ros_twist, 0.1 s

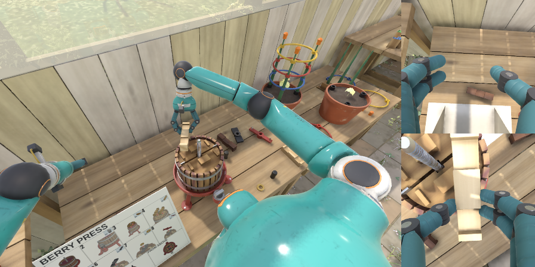R 539 -55 322, -28 21 -94, 56 83 1, 25, tips 0 -21 144, 12 21 146, -12 21 146. L 517 358 413, 65 0 -76, 0 -100 0, 57, tips 0 37 145, 12 -36 146, -12 -37 147. Base. Camera 56 173 905, 56 -35 -75, -54 -84 -1

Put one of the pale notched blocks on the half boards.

right_twist: {linear: {x: -0.102, y: 0.098, z: 0.001}, angular: {x: 0.02, y: -0.13, z: 1.21}}
right_gripper: {position: 0.010}
right_thumb: {thumb_x: 0.000, thumb_y: 0.000, thumb_z: 0.000}
right_index: {index_x: 0.000, index_y: 0.000, index_z: 0.000}
right_middle: {middle_x: 0.000, middle_y: 0.000, middle_z: 0.000}
left_twist: {linear: {x: 0.000, y: 0.000, z: 0.000}, angular: {x: 0.00, y: 0.00, z: 0.00}}
left_gripper: {position: 0.057}
left_thumb: {thumb_x: 0.000, thumb_y: 0.000, thumb_z: 0.000}
left_index: {index_x: 0.000, index_y: 0.000, index_z: 0.000}
left_middle: {middle_x: 0.000, middle_y: 0.000, middle_z: 0.000}
cmd_vel: {linear: {x: 0.000, y: 0.000}, angular: {z: 0.00}}
